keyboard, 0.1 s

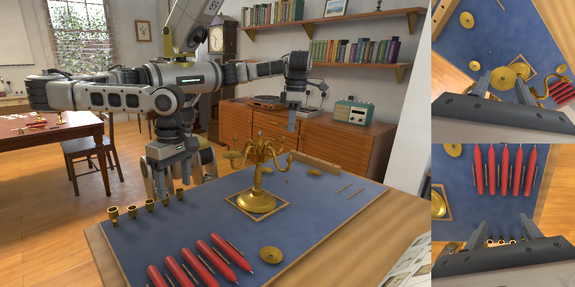R -101 303 520, 0 100 0, -61 0 -79, 69. L 253 239 802, -2 100 -3, -34 -3 -94, 51. Base. Camera 1316, 0 35 94, 100 1 0

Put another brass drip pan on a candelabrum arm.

L> a9 f5 s3 e1 x10
